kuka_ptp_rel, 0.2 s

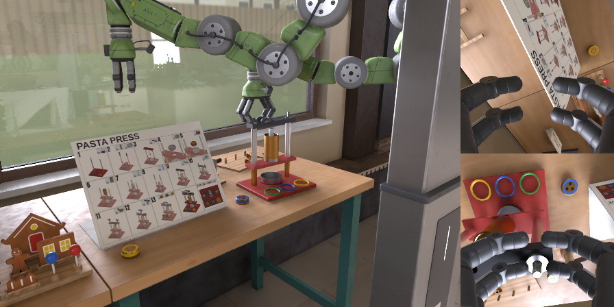R joints -40 -4 78 38 122 147 80, 431 99 248, -2 0 -100, 16 99 0, 11, tips 18 -15 129, 18 12 128, -18 17 130, -18 -18 130. L joints 34 36 67 13 65 -155 7, 532 511 383, -1 2 -100, -91 42 1, 29, tips 19 23 131, 18 -23 131, -18 -23 131, -18 23 130. Torso joints 835. Base. Camera -498 914 509, 77 -58 -28, -61 -80 -2

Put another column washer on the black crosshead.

R: PTP_REL {A1 -0.03, A2 -0.11, A3 0.01, A4 0.09, A5 0.02, A6 -0.04, A7 0.05}
R: GRIP(13.9)
R: SET_thumb({thumb_x 0.0, thumb_y -2.0, thumb_z 0.3})
R: SET_index({index_x 0.0, index_y 2.5, index_z 1.1})
R: SET_middle({middle_x 0.0, middle_y 2.9, middle_z 0.6})
R: SET_ring({ring_x 0.0, ring_y -3.1, ring_z 0.8})
L: GRIP(29.5)
